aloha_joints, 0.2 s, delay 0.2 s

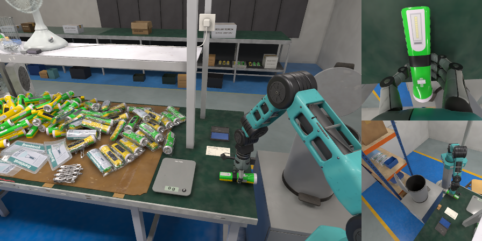R joints 14 55 101 0 23 30, 499 -124 175, 0 0 -100, 71 -70 0, 32, tips 0 -26 122, 19 21 123, 0 21 123, -19 21 123. Camera 49 505 921, 70 -48 -52, -57 -82 -1
[0.250, 0.968, 1.771, 0.004, 0.399, 0.528, 0.30, 0.000, -0.026, 0.122, 0.019, 0.021, 0.123, 0.000, 0.021, 0.123, -0.019, 0.021, 0.123]

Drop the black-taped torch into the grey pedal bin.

[0.258, 0.845, 1.791, 0.004, 0.502, 0.520, 0.16, 0.000, -0.007, 0.116, 0.019, 0.011, 0.121, 0.000, 0.012, 0.121, -0.019, 0.012, 0.121]
